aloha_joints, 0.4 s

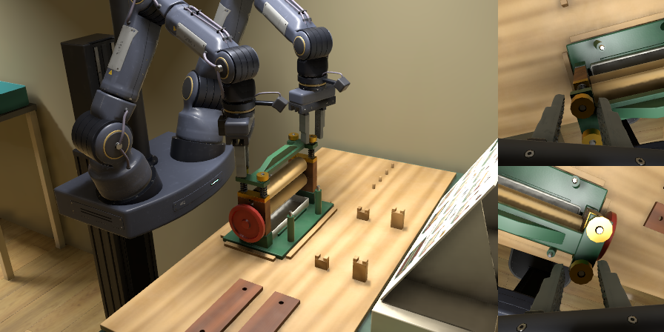R joints -77 50 -87 105 32 71 137, 402 -125 207, 0 0 -100, 43 -90 0, 36. L joints -28 27 -10 94 -16 67 -173, 452 106 206, 0 -1 -100, -33 -94 1, 36. Torso joints 553. Base. Camera 995 -989 691, -50 76 -42, 84 54 -5
[-0.495, 0.468, -0.166, 1.645, -0.271, 1.165, -3.015, 0.33, -1.347, 0.880, -1.516, 1.839, 0.567, 1.232, 2.387, 0.33, 0.553, 0.000, 0.000, 0.000]

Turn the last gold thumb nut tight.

[-0.527, 0.471, -0.207, 1.645, -0.251, 1.161, -2.804, 0.33, -1.341, 0.826, -1.465, 1.840, 0.509, 1.201, 2.218, 0.33, 0.553, 0.000, 0.000, 0.000]
